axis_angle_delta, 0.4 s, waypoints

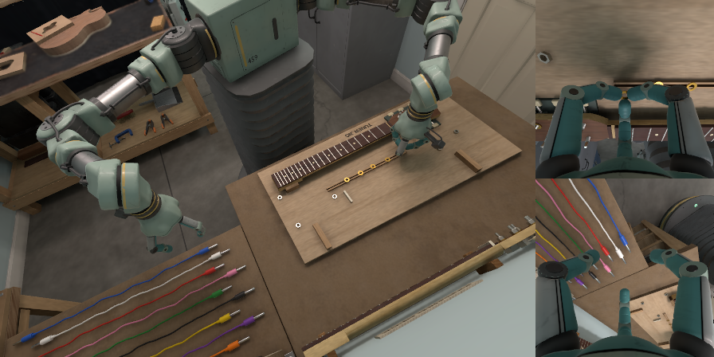R 421 -484 164, 0 0 -100, -36 93 0, 80, tips 0 -48 147, 42 24 147, -42 24 147. L 537 198 41, 0 0 -100, 36 -93 0, 10, tips 0 13 132, 11 -6 133, -11 -6 133. Base. Camera 779 -344 739, -51 17 -84, 55 82 -16

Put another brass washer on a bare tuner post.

right position: -0.1 0.0 0.1; gripper: 8.0; thumb: 0.0 0.0 0.0; index: 0.0 0.0 0.0; middle: 0.0 0.0 0.0
left position: -3.9 8.1 3.8; rotation: 0.16 -0.10 0.98 1.7; gripper: 0.0; thumb: 0.0 -0.3 -0.2; index: -0.5 0.3 -0.3; middle: 0.4 0.2 -0.3
base: 0.0 0.0 0.0
